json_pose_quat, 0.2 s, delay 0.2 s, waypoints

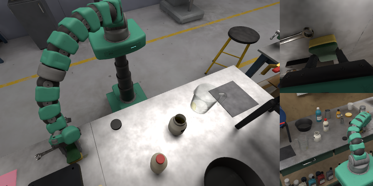R 633 -453 19, 53 -1 -85, 1 100 0, 52. Camera 915 -201 724, -54 21 -82, 41 91 -3
{"arm": {"position": [0.633, -0.453, 0.019], "rotation": [0.275, 0.003, 0.962, -0.003], "gripper": 0.052}}

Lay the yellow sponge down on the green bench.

{"arm": {"position": [0.638, -0.417, 0.019], "rotation": [0.274, 0.003, 0.962, -0.001], "gripper": 0.051}}
